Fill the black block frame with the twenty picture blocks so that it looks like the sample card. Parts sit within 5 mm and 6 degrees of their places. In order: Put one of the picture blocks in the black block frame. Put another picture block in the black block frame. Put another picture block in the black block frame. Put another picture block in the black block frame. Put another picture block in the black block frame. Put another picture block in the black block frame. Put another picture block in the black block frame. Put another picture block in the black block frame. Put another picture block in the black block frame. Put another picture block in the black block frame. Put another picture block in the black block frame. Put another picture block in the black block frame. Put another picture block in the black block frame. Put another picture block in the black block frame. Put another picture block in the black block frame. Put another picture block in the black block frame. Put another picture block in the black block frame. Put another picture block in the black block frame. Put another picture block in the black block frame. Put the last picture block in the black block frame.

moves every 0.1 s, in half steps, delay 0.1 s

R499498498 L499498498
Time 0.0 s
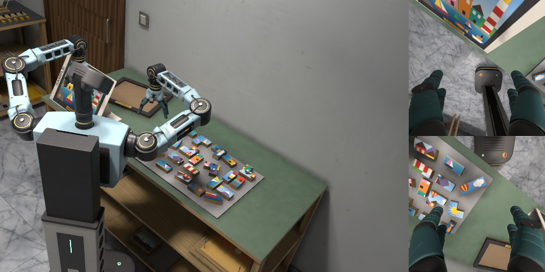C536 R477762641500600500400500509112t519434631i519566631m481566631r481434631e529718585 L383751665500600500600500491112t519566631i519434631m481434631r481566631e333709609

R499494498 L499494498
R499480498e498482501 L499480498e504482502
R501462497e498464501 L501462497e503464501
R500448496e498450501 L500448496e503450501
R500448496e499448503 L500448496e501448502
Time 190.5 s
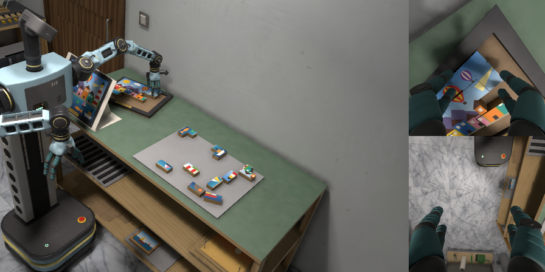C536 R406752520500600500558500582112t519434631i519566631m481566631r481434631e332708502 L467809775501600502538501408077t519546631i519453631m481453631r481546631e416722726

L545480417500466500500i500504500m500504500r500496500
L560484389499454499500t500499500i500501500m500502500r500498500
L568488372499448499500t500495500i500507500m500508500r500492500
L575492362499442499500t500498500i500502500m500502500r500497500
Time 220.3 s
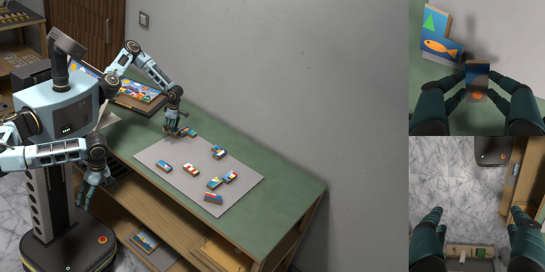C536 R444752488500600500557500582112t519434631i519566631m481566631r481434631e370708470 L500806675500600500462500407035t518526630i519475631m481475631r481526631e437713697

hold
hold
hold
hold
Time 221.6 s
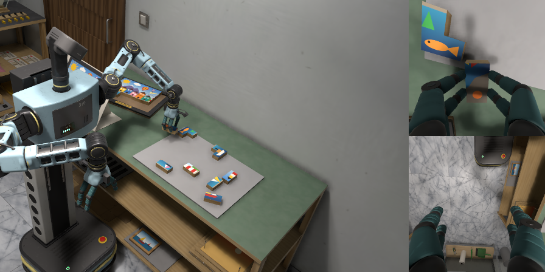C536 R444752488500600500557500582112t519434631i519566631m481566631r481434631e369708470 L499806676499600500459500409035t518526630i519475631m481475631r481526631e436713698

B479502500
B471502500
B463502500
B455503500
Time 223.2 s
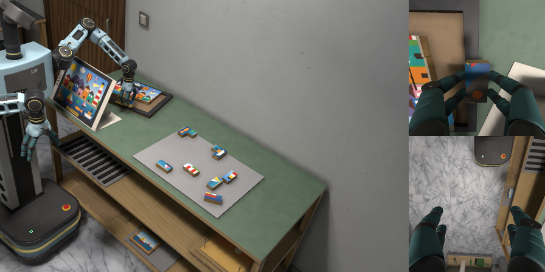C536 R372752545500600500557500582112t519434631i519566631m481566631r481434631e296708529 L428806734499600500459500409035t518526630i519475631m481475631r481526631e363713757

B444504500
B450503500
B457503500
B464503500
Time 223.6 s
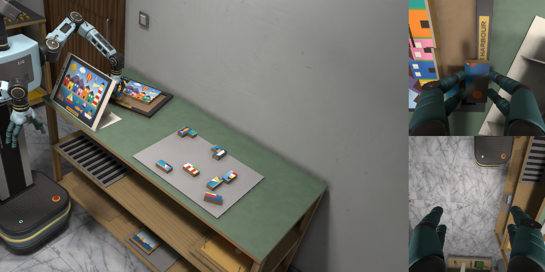C536 R354752560500600500557500582112t519434631i519566631m481566631r481434631e279708543 L410806748500600500459500409035t518526630i519475631m481475631r481526631e346713770

B472502500
B481501500
B490501500
hold
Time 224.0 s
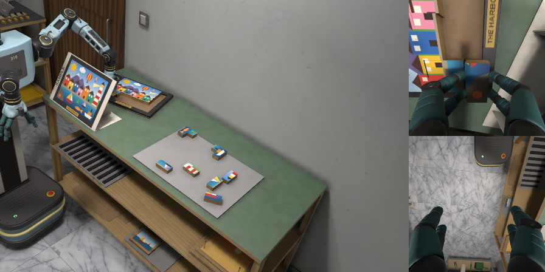C536 R346752567500600500557500582112t519434631i519566631m481566631r481434631e272708548 L401806755500600500459500409035t518526630i519475631m481475631r481526631e339713776

hold
hold
hold
hold
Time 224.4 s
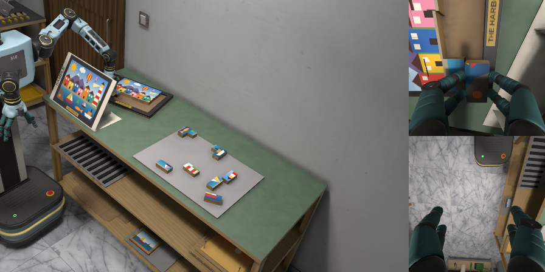C536 R347752566499600500557500582112t519434631i519566631m481566631r481434631e273708548 L402806755499600500459500409035t518526630i519475631m481475631r481526631e339713776

L496498501
L500502503
L503506503
L501510504
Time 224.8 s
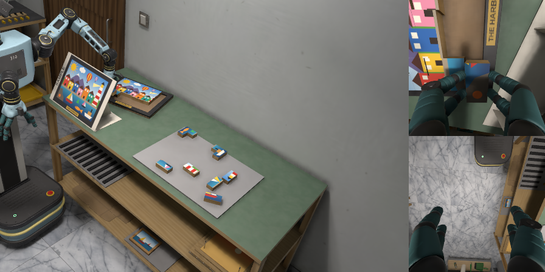C536 R346752566500600500557500582112t519434631i519566631m481566631r481434631e272708548 L402807755499600500459500409035t518526630i519475631m481475631r481526631e339713776

L500510503
L497512503
L499512501
L497512500
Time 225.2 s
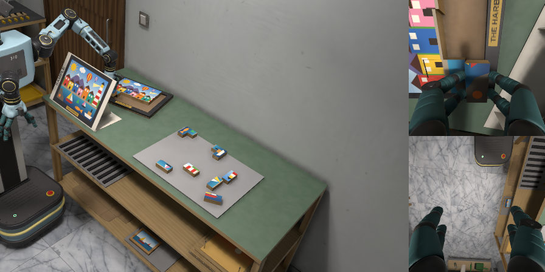C536 R346752566500600500557500582112t519434631i519566631m481566631r481434631e272708548 L402808756499600500459500409035t518526630i519475631m481475631r481526631e341714776

L499512499
L497512500
L498510504
L500506508
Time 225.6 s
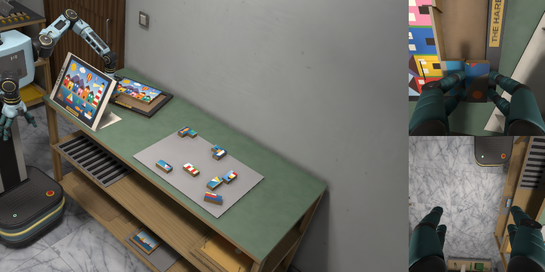C536 R346752566500600500557500582112t519434631i519566631m481566631r481434631e272708548 L402811756499600500459500409035t518526630i519475631m481475631r481526631e342714776

L501502513
L501500510
L500500506
hold
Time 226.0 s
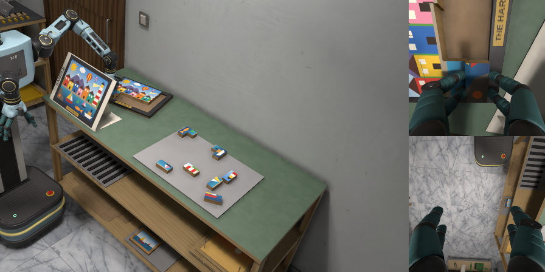C536 R346752566500600500557500582112t519434631i519566631m481566631r481434631e272708548 L403811757499600500459500409035t518526630i519475631m481475631r481526631e342714776

hold
L497500500
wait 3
L499498499
hold
hold
L500498500t500494499i500511497m500510497r500489497
Lt500498499i500504499m500503499r500496499
Lt500501500i500499500m500499500r500501500
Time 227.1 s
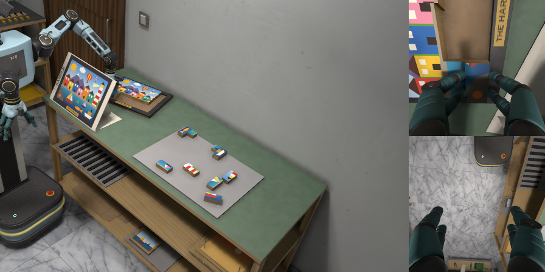C536 R346752566500600500557500582112t519434631i519566631m481566631r481434631e272708548 L403812757499600500459500409036t518527630i519475631m481474631r481526631e342714776

Lt500502500i500497500m500497500r500502500
Li500498500m500498500
Lr500501500
Li500498500m500499500
Lm500499500r500501500
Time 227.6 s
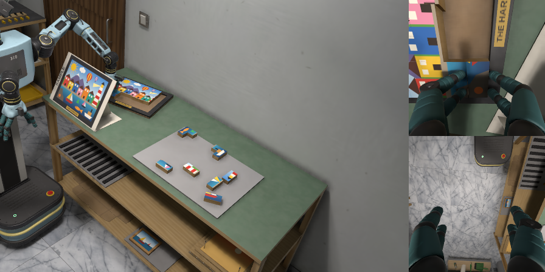C536 R346752566500600500557500582112t519434631i519566631m481566631r481434631e272708548 L403812757499600500459500409040t518528631i519472631m481472631r481528631e342714776

Lt500501500
Lm500499500
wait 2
L497494500t500502500i500498500m500498500r500502500
L497488500
L497484500i500499500
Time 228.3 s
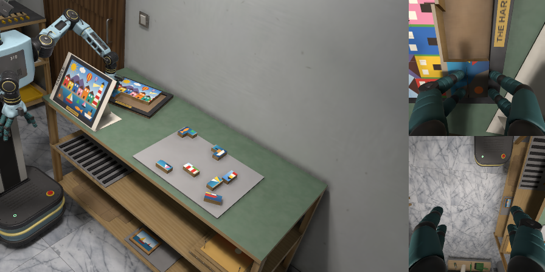C536 R346752566500600500557500582112t519434631i519566631m481566631r481434631e272708548 L403811757499600500459500409044t518530630i519470631m481470631r481530631e342714776

L499484499
L497488500
L497492500
hold
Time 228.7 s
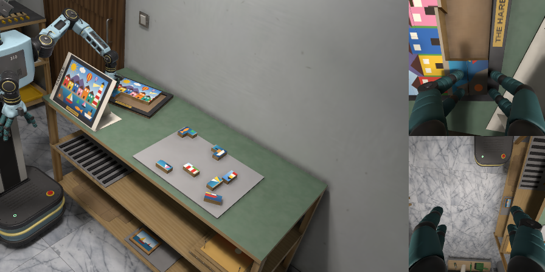C536 R346752566500600500557500582112t519434631i519566631m481566631r481434631e272708548 L403809757499600500459500409045t518531630i519470631m481470631r481530631e341714776

hold
hold
B501500500
B506499500
B512498500
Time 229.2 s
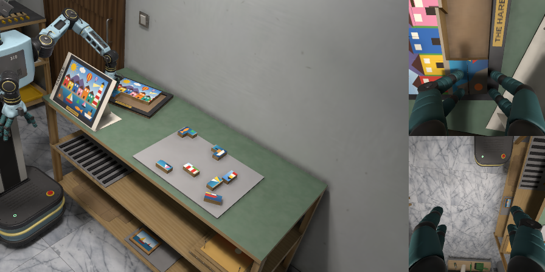C536 R346752566500600500557500582112t519434631i519566631m481566631r481434631e273708548 L403809757499600500459500409045t518531630i519470631m481470631r481530631e342714775

B519497500
B525496500
B531495499
B536494499
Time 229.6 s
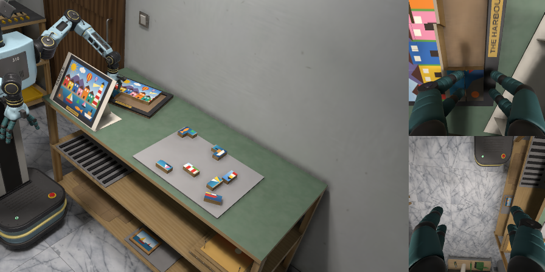C536 R352752560500600500557500582112t519434631i519566631m481566631r481434631e280708541 L409809751499600500459500409045t518531630i519470631m481470631r481530631e349714768

B542493499
B547492500
B551492500
B555491499
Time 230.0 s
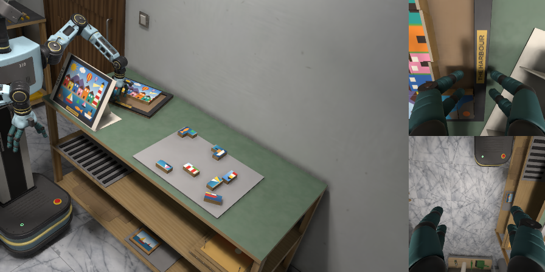C536 R367752545500600500557500582112t519434631i519566631m481566631r481434631e294708527 L425809736499600500459500409045t518531630i519470631m481470631r481530631e363714755

B559490499
B562490499
B564490499
B565489499
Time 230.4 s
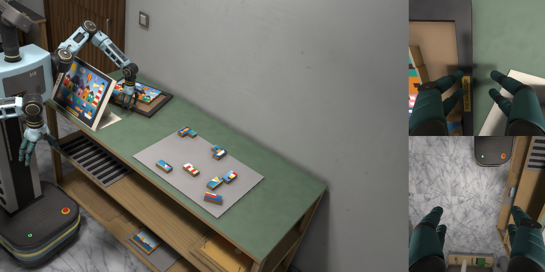C536 R383752529500600500557500582112t519434631i519566631m481566631r481434631e312708509 L441809720499600500458500409045t518531630i519470631m481470631r481530631e382714736

B566489499
B566489499
B566489499
B565489499
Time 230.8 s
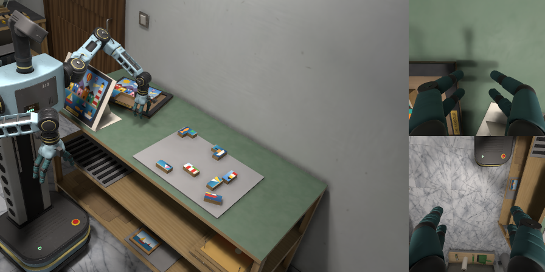C536 R403752509500600500558500582112t519434631i519566631m481566631r481434631e332708490 L462809700499600500458500409045t518531630i519470631m481470631r481530631e402714716

B564490499
B562490499
L497498500 B559491499
B555491499
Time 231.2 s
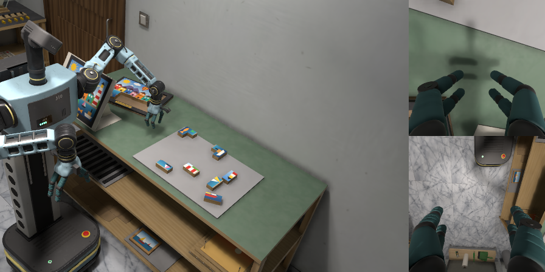C536 R422752490500600500558500581112t519434631i519566631m481566631r481434631e350708471 L481809681499600500458500409045t518531630i519470631m481470631r481530631e421714698

B551492500
B547492500
B542493499
B536494499
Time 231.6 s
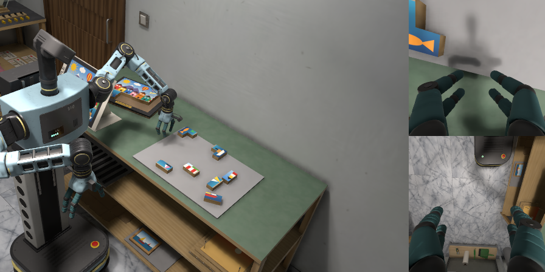C536 R437752475500600500558500581112t519434631i519566631m481566631r481434631e364708457 L496809665499600500458500409045t518531630i519470631m481470631r481530631e435713683

B531495500
B525496500
B519497500
B512498500
